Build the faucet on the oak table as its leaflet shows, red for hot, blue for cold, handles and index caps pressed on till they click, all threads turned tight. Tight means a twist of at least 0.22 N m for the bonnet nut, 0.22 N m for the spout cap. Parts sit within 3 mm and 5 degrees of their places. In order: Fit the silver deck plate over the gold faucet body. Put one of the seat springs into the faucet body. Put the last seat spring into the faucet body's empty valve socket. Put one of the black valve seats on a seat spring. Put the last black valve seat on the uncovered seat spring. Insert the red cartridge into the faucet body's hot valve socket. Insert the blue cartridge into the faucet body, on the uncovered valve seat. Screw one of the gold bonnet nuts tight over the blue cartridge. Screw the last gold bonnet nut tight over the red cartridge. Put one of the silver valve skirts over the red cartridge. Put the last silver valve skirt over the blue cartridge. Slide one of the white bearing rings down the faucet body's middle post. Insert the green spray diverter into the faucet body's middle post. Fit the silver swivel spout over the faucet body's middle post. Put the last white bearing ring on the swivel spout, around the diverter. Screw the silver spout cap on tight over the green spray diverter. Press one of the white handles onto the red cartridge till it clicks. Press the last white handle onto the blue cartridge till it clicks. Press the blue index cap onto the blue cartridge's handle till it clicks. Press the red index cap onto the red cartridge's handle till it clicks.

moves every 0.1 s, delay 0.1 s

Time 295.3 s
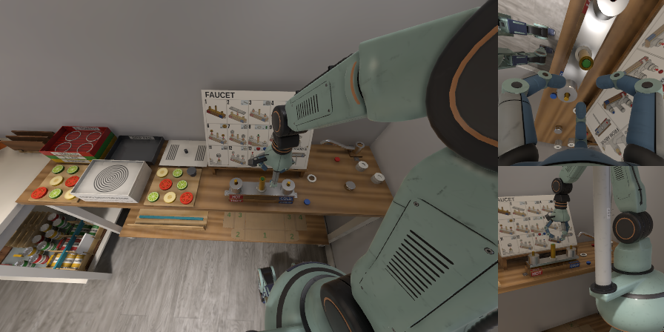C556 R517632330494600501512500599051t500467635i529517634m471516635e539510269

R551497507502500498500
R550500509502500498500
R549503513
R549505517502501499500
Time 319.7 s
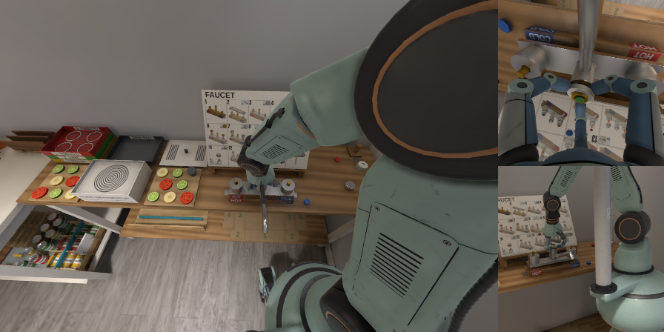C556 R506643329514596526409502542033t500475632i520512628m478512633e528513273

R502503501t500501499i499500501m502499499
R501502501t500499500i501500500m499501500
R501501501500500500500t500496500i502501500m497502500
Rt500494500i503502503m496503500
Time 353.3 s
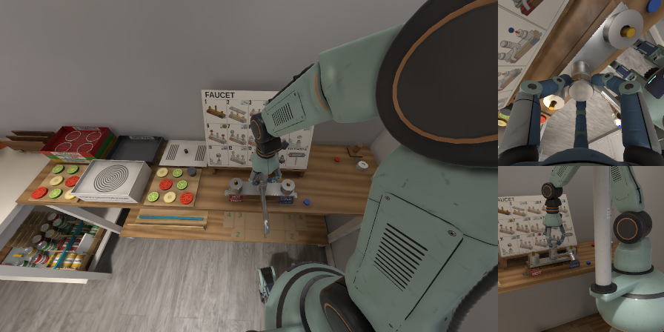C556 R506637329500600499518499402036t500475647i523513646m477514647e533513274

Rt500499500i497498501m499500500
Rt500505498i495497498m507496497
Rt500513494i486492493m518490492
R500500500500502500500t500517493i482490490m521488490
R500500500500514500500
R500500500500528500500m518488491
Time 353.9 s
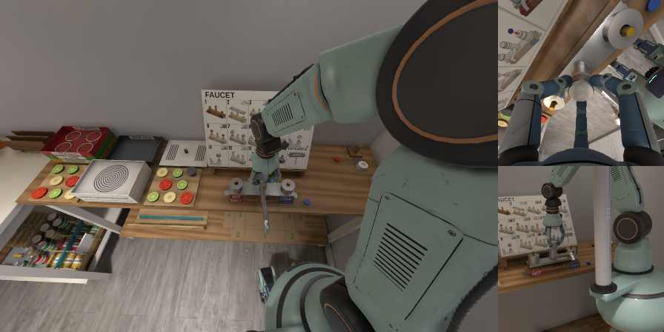C556 R506637329500600499514499401032t500477646i521512646m479513646e533513274

R500500500500541500500
R500500500500550499500
R500500500500554499500t500516493i482490490m519487490
R500500500500554499500t500518491i479488488m521485488
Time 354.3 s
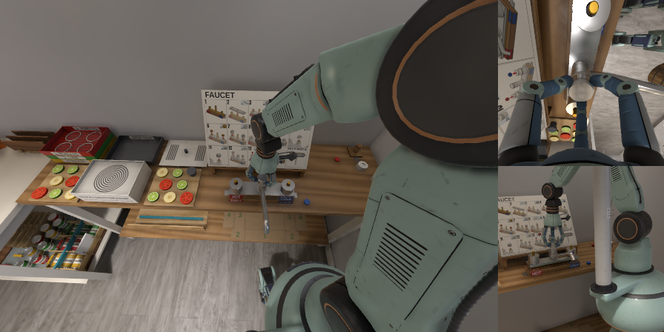C556 R506637329500600499452499412032t500477646i521512646m479513646e533513274

R500499500500554499500t500520490i477487486m523484486
R500499500500554499500t500521489i476486485m524483485
R500500500500554499500t500521490
R500499500500553499500
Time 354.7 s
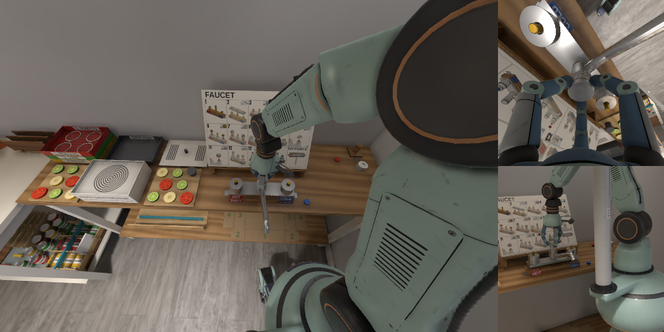C556 R506637328500600499403500475032t500477646i521512646m479513646e533513274

R500499501500554500500
R500499501500554500500
R500499500500554499500
R500499500500555499500
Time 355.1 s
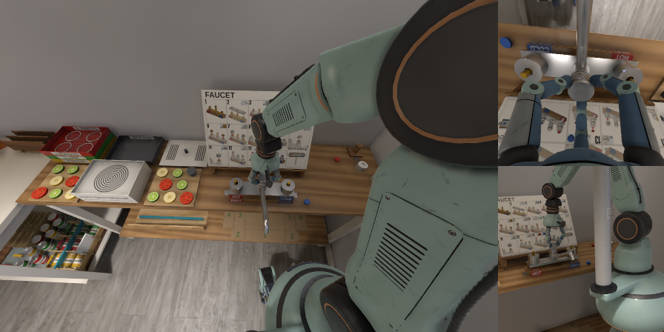C556 R506637329500600499415500553032t500477646i521512646m479513646e533513274

R501499501500554499500
R501499501500554499500i476486486m523482486
R501499500500553499500
R501499500500554500500
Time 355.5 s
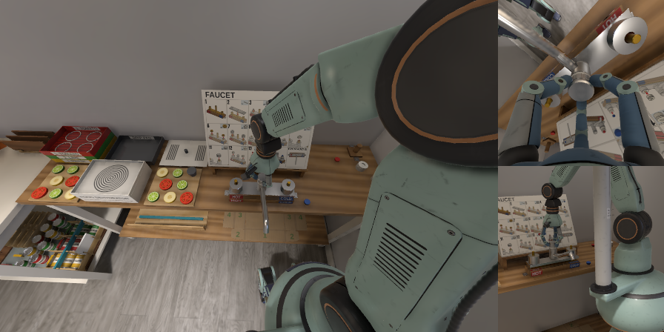C556 R506637329500600499481501598032t500477646i521511646m480513646e533513274

R501499500500554500500
R501499500500554499500
R500499500500554499500
R500499500500553499500
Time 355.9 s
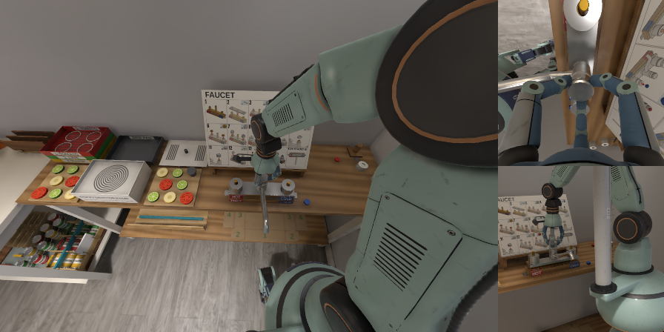C556 R506637329500600499558501581032t500476646i521511646m479513646e533513274

R501499500500554499500
R501500500500555499500
R500500500500554500500
R500499500500554500500
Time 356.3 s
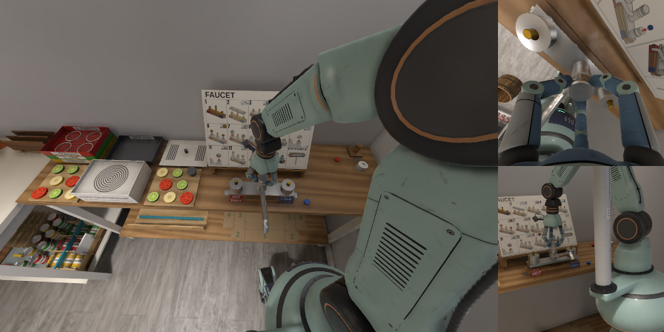C556 R506637329500600499599500513032t500477646i520512645m479513646e533513274

R500499500500554499500
R500500500500552499500
R500500500500545499500
R500499500500535499500m523481486
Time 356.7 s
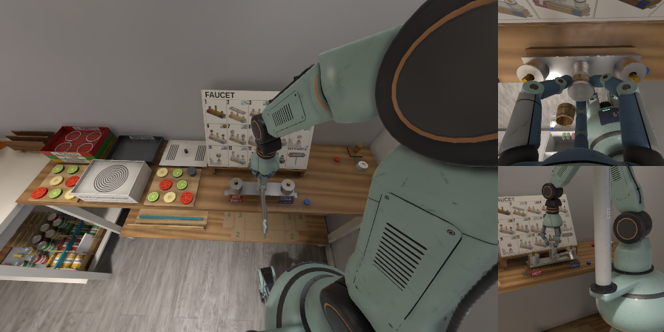C556 R506637329500600499580500439032t500477646i520512646m479513646e533513274

R500499500500520500500
R500500500500507500500
hold
hold
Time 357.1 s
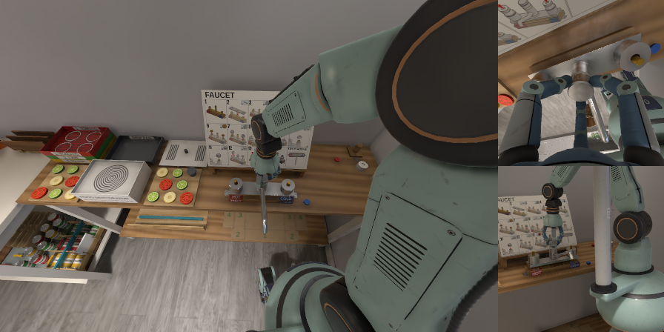C556 R506637329500600500562500421032t500477646i520512646m478512646e533513274

Rt500516492i482489490m518486490
Rt500506498i494496498m506495498
Rt500499500i501500500m499500500
Rt500497500i503502500m497501500
R500500500t500495500i504502500m496502500
Rt500494500i505503500m496502500
Rt500496500i504502500
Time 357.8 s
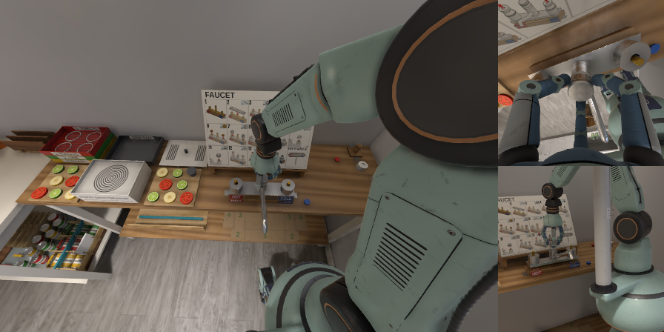C556 R506637329500600499562500421040t500472647i524514646m475514646e533513274

Rm499501500
R500500500500498500500i501500501
R500500500500486500500
R500500500500472500500
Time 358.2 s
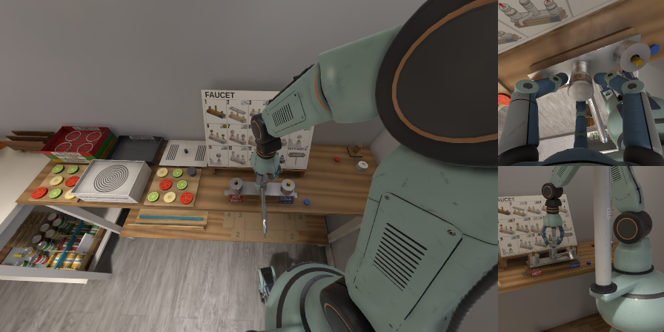C556 R506637329500600499565500424046t500469646i527516646m473515647e533513274

R500500500500460501500
R500500500500452501500
R500500500500448501500
R500500500500447500500
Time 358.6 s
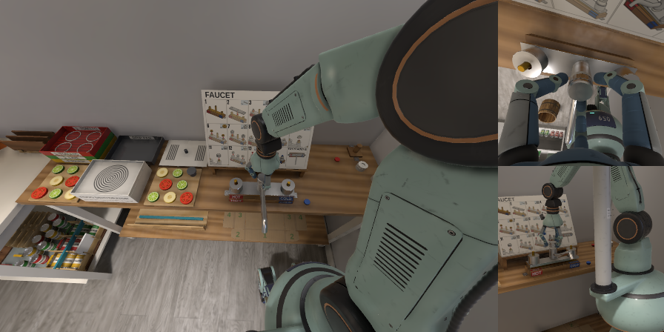C556 R506637329500600500597500477046t500469646i527515647m473516647e533513274

R500500500500447500500
R500500500500446501500
R500500500500447501500
R500500500500447501500
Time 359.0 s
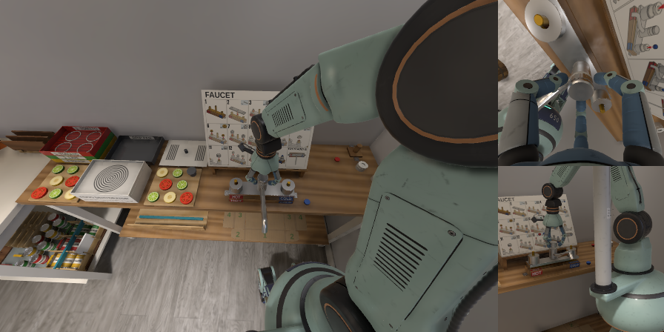C556 R506637329500600500584500554046t500469646i527515647m473516647e533513274

R500500500500446501500
R500500500500447500500
R500500500500448500500
R500500500499447501500
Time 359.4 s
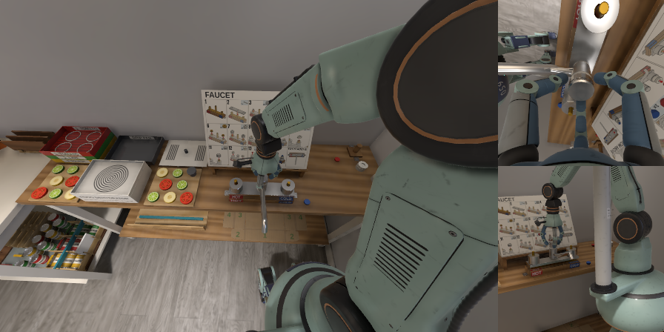C556 R506637329500600500520500598046t500469646i527515647m473516647e533513274

R500500500499446501500
R500500501500448500500
R500500500500447500500
R500500500500447501500
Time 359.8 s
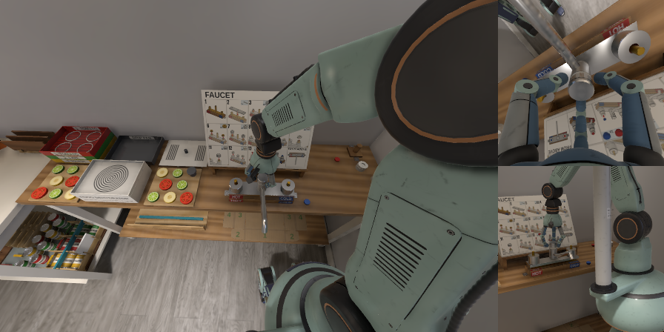C556 R506637329500600499444501583046t500469646i527515647m473516647e533513274

R500500500500447501500
R500500500500447501500
R500500500500446501500
R500500500500448500500
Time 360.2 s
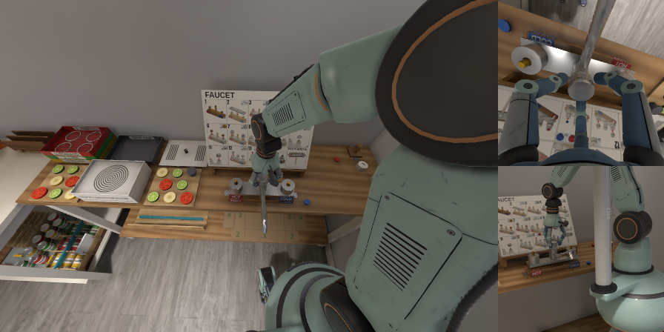C556 R506637329499600499401500516046t500469646i527515647m473516647e533513274

R500500500500456500500
R500500500500465500500
R500500500500480500500
hold
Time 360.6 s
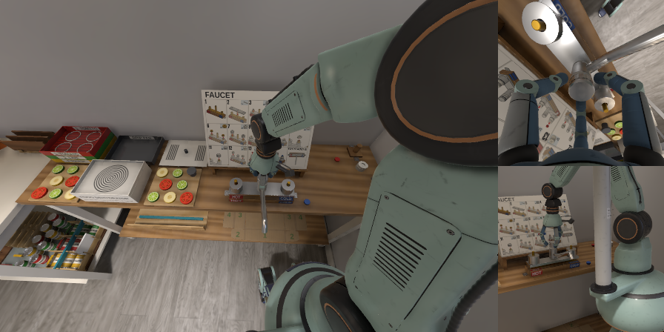C556 R506637329500600499409500458046t500469646i527515647m473516647e533513274

hold
hold
Rt500505500i495497500m504497500
hold
Rt500505500i495497500m504498500
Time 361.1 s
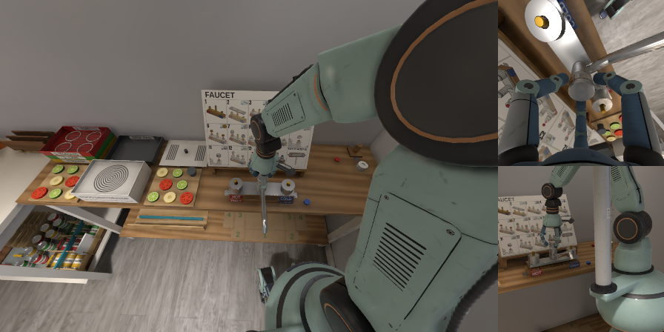C556 R506637329500600499410500455042t500471646i525514647m475514647e533513274

Rt500505500i495497500m505498500
Rt500505500i499499499m505498500
Rt500503499i494497498m505497498
Rt500511495i484491492m515491493
Rt500515493i478488489m519489489
R500500500500507500500i480488489
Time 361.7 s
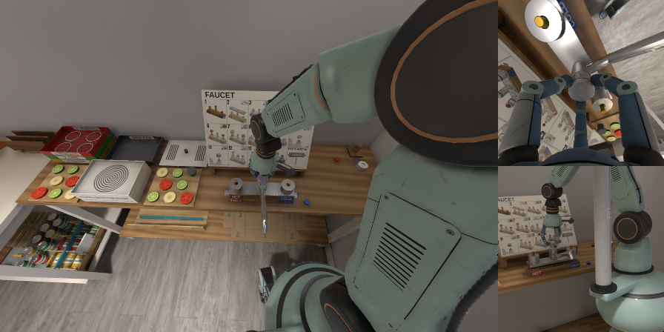C556 R506637329500600499410500456033t500476646i521512647m479512646e533513274

R500499500500521500500m518490491
R500499500500535500500
R500499500500545500500i480489490
R500499500500550499500
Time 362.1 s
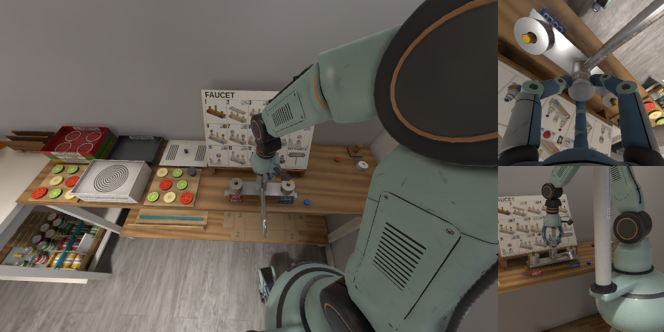C556 R506637329500600499400500492032t500476646i521512647m479512646e533513274

R500499500500552499500
R500499500501553499500
R500499500501553499500t500516493i478488488m520489490
R500499500500553500500i477488488
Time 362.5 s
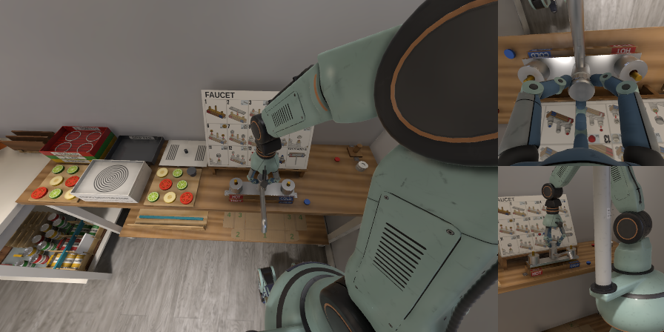C556 R506637329500600500424501565032t500476646i521512647m479512646e533513274

R500499500500553500500t500517492i476487487m521488488
R500499500500552499500t500518492m522488488
R500499500500551499500t500518491i475487486
R500499500500546499500t500519491i474487485m522487487
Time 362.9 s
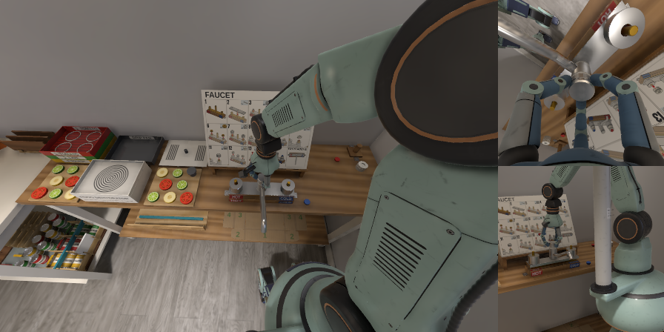C556 R506638328500600499492501600032t500476646i522511646m480512646e533513274

R500499501500539500500t500520490i472487484m523485486
R499499501500533500500i471488484
R499499501501531499500
R499499501500530499500i470489484m521484486
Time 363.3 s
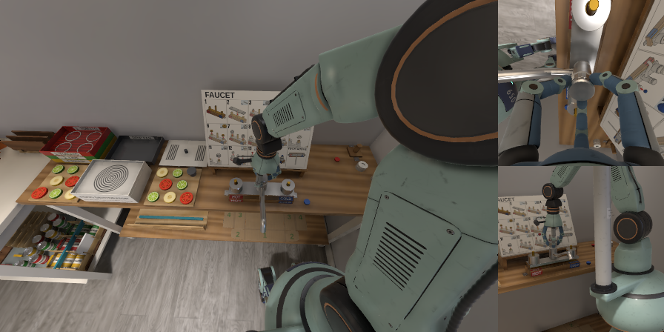C556 R506638328500600499547501588032t500476646i523509646m482513646e533513275

R499499501500530500500
R500499501500530499500i469492484m520480486
R501499500500530499500i470496485m520477485
R501499500500527500500i469500486m518474485
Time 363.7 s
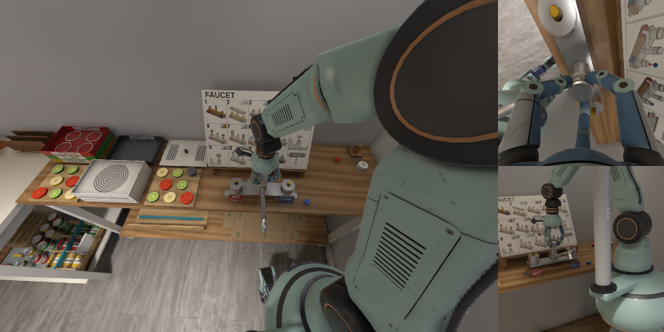C556 R506638329500600499580500560030t500477645i522503645m484518646e533513274

R502499500500524500500i469503486m516471485
R502499500500517500500i468505486m515469485
Ri468506486m514468484
Rt501520491i467508486m513467484
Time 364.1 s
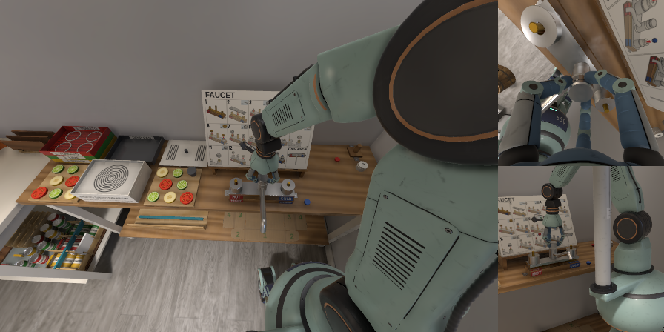C556 R506638329499600499594501535030t500477645i522502645m484519646e533513275

Rt501520491i467509486m513466484
hold
Rt500510496i482502494m510482493
Rt500501500i500499500m501500500
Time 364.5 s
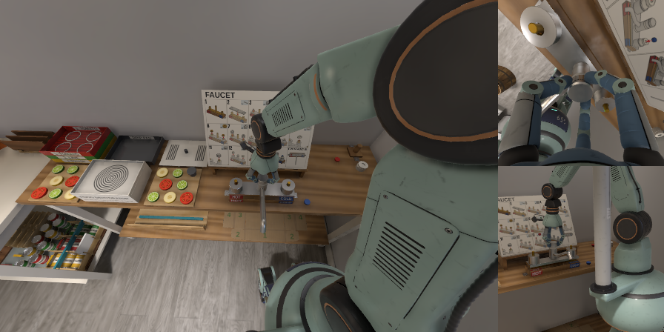C556 R506638329499600499593501536030t500477646i522502645m484519646e533513275

Rt500498500i502501500m498501500
R501499499t500496500i503503500m496502500
Rt500490500i510510500m489502500
Rt500489500i509514501m489500501
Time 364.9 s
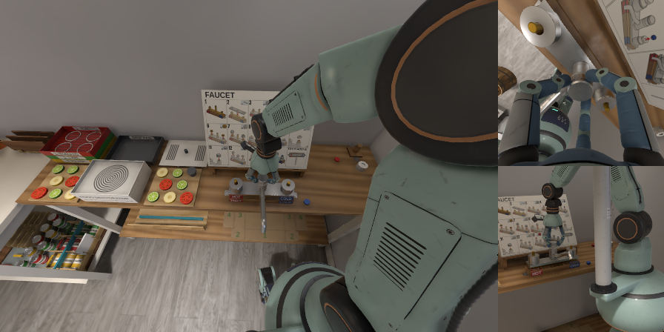C556 R506637329499600499594501534038t500473646i526502646m482521646e533513274

Rt500494500i506514501m491498501
Ri500508500m495497500
Ri498503500m497498500
hold
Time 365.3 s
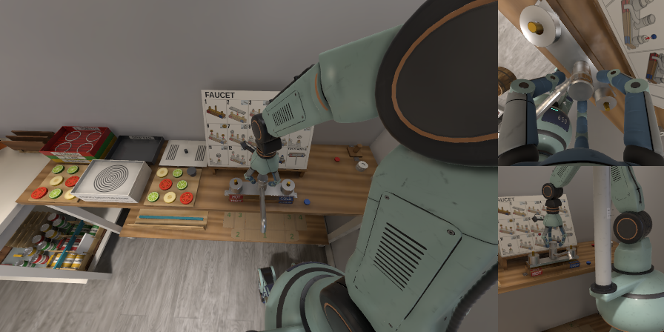C556 R506637329499600499594501534054t500465646i532517646m471519646e533513274

R500497500i499500500
R500493500
R503488500500499500500
R507484501500497500500
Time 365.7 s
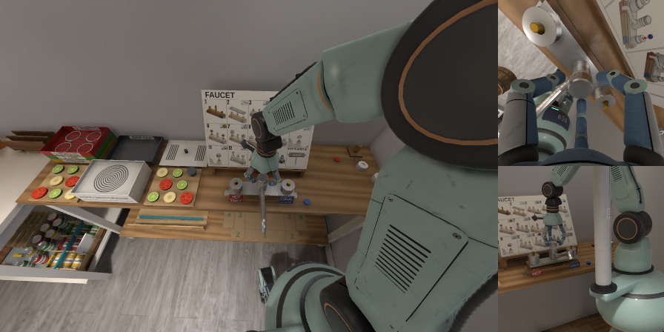C556 R506635329499600499594501534054t500465646i531517646m470518646e534513273

R517484502500493500500
R529489503500488500500
R540496505500484500500
R548503506500480500500
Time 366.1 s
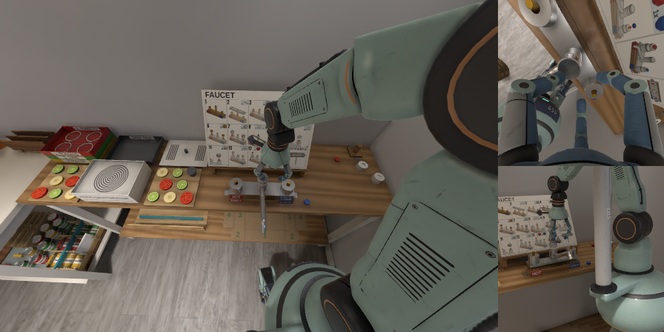C556 R516630330499600500588501547054t500465646i531517646m470518646e538510269

R551507507500479500500
R552508508500478499500
R552509509500478499500
R552510510500479500500
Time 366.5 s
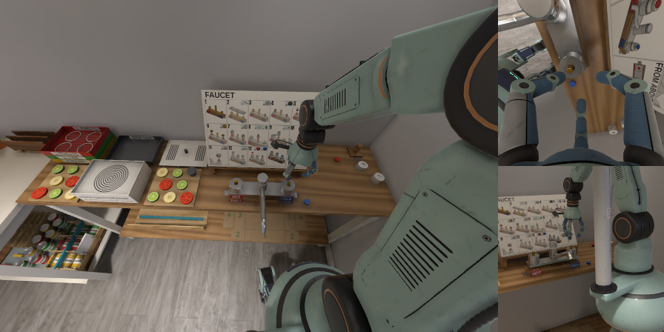C556 R538632333499600499569501572054t500465646i531517646m470518646e543511270

R551511511500480500500
R550511513501480499500
R550511514501480499500
R550512513500480499500
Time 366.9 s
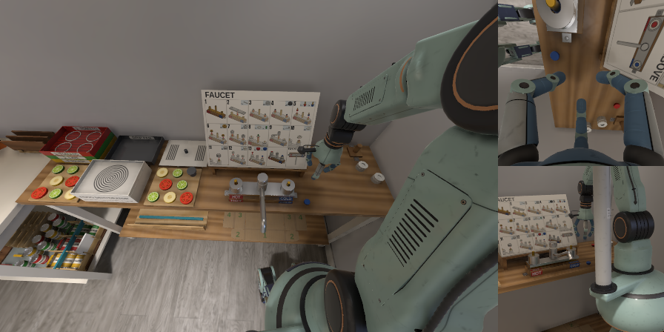C556 R561637338499600499544501590054t500465646i531517646m470518646e549513277

R550512513500480499500
R551512514501479500500
R550513515501480500500
R548514516500481499500
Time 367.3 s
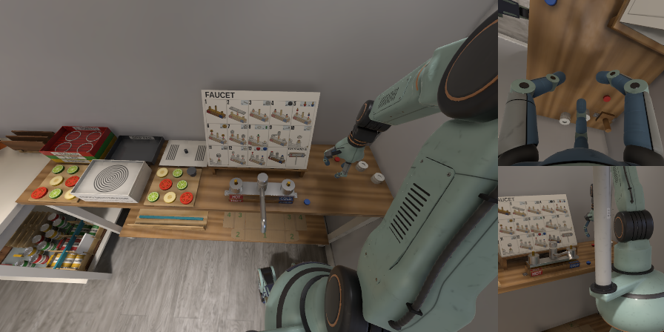C556 R583642344499600499514501599054t500465646i531517646m470518646e558519286

R548516518500481499500
R547517520501482499500
R546518522501483499500
R545518522500483499500
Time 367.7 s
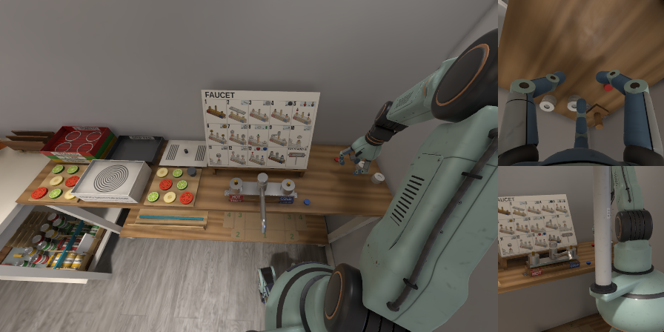C556 R604649352499600499487501599054t500465646i531517646m470518646e570528295

R543518522500484500500
R540517520501485500500
R533514516501487499500
R522509511501492499500
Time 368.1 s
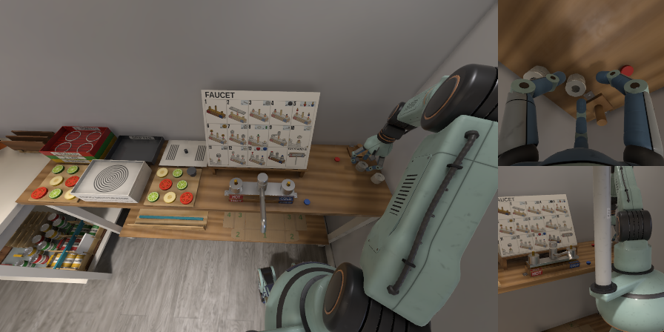C556 R622656361499600499464501593054t500465646i531517646m470518646e581542303

R512505507501496499500
R504502503500498500500
hold
hold
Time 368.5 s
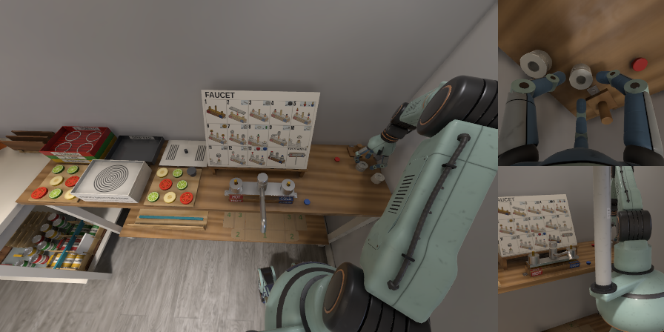C556 R627658364499600499458501591054t500465646i531517646m470518646e585547305

hold
R499505500
R499510499501500499500
R499515499
R499516499
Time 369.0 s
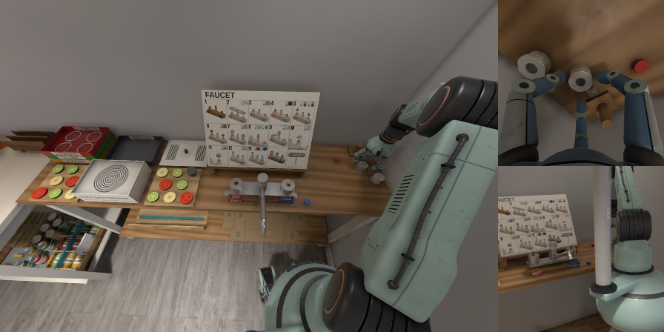C556 R626660364500600500458500591054t500465646i531517646m470518646e585548306

R500513499
R500507500
R500503500
hold
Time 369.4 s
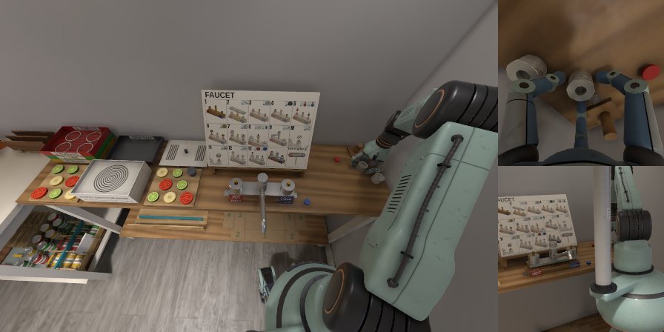C556 R626666363500600500458500591054t500465646i531517646m470518646e586550307

hold
Rt500504500i496498500m504497500
hold
Rt500504500i496498500m504497500
Rt500504500i496498500m504497500
